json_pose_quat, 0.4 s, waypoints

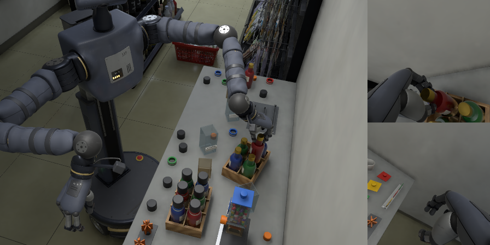R 511 -475 1091, 0 0 -100, 35 -94 0, 38, tips 15 20 125, 23 74 125, 6 74 125, -10 40 66, -22 39 60. L 675 208 992, 0 2 -100, -60 -80 -2, 15, tips 13 -28 124, 23 -61 125, 5 -55 122, -10 -43 56, -22 -42 51. Base. Camera 1015 -645 1927, -47 54 -70, 75 67 2
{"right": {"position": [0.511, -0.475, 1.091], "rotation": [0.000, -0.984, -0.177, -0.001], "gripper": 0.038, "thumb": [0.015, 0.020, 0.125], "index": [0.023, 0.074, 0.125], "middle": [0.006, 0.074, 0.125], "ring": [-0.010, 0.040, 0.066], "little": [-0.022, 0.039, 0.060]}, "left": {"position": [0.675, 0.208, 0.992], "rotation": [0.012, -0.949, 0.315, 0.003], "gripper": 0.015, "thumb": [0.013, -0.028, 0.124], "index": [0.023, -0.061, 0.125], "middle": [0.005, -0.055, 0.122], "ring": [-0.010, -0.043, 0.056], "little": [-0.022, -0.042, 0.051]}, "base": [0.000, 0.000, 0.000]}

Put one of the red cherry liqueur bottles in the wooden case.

{"right": {"position": [0.510, -0.475, 1.091], "little": [-0.021, 0.039, 0.060]}, "left": {"position": [0.674, 0.208, 0.982], "rotation": [0.016, -0.951, 0.309, -0.009], "gripper": 0.001, "thumb": [0.015, -0.048, 0.118], "index": [0.021, -0.045, 0.119], "middle": [0.006, -0.052, 0.121], "ring": [-0.011, -0.044, 0.055], "little": [-0.021, -0.041, 0.052]}}
